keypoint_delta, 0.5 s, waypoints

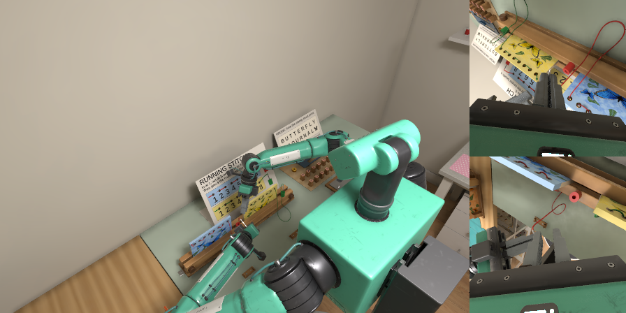R -11 1069 862, -18 88 -44, 28 47 84, 18. L 2 1110 791, 13 61 78, -78 56 -30, 3. Base. Camera 1279, -3 66 75, 100 5 0

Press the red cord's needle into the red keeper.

R499508497 L508522524489496504484504501 B500500500
